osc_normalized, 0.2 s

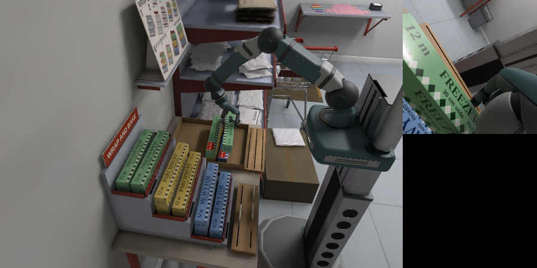R 480 -141 1006, 4 29 -96, -100 -6 -6, 27, tips 15 16 124, 15 72 125, 6 44 68. Base. Camera 407 986 1845, 15 -77 -62, -98 -19 -1

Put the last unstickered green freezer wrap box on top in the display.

[-0.035, 0.210, 0.208, 0.010, -0.159, 0.193, 0.75, 0.000, 0.000, 0.000, 0.000, 0.000, 0.000, 0.000, 0.000, -0.012, 0.000, 0.000, 0.000]
